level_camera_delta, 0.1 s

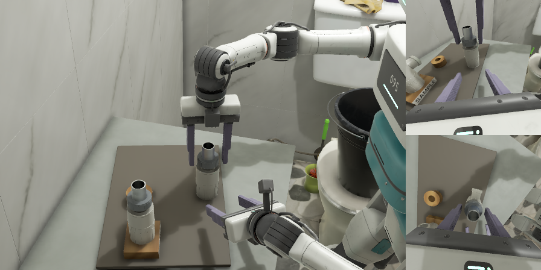R 25 727 921, -1 100 1, 99 1 12, 70. L 69 790 823, -36 48 80, 91 0 41, 73. Base. Camera 852, 1 58 81, 100 -2 0

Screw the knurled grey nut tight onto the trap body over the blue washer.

R500501500500500500500 L504490492494500497500 B500500500
